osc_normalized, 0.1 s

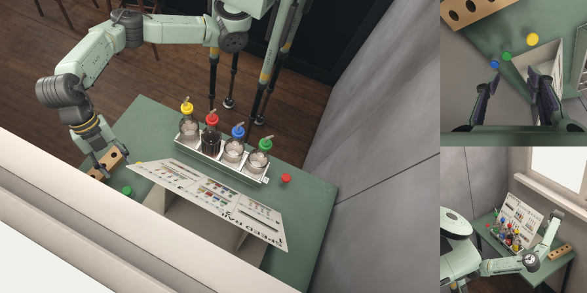R 847 8 171, 14 39 -91, -93 36 1, 54. Base. Camera 932 362 847, -40 -20 -90, -54 84 5

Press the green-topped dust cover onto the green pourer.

[0.035, 0.008, -0.093, 0.001, -0.004, -0.020, 0.10, 0.000, 0.000, 0.000]
